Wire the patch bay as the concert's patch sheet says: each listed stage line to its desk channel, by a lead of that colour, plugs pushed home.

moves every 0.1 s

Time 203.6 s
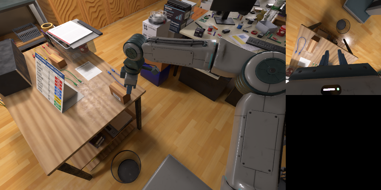C553 R482627353482598501494500400029e566559306 E542553

R500500500 B577500508
B577501509
B576501510
B574501510
B573501508
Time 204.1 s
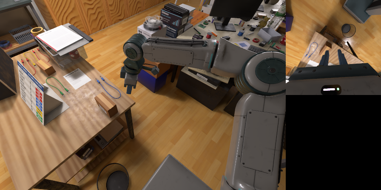C553 R482627353482598501494500400029e566559306 E542553

B571501509
B569501508
B566500507
B563500507
B559500508
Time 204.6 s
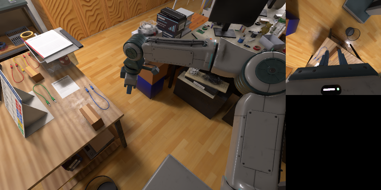C553 R482627353482598501494500400029e568559309 E542553

B555501509
B551500507
B547500505
B542500504
B537500505
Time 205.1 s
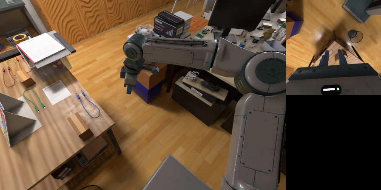C553 R482627353482598501494500400029e566559308 E542553

B531500505
B526500504
B521500503
B515500502
B509500502
